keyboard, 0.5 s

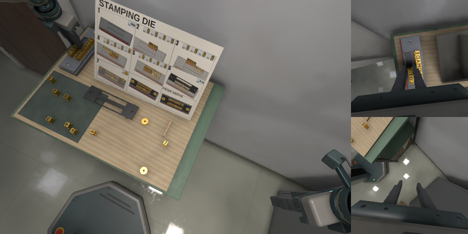R 344 512 -32, -1 100 1, 98 0 18, 50. L -333 657 538, 6 99 13, 91 0 -41, 21. Base. Camera 717, 10 94 34, 99 -10 0

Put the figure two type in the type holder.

L> d29 r24 s68 k1 e19 j1 z5
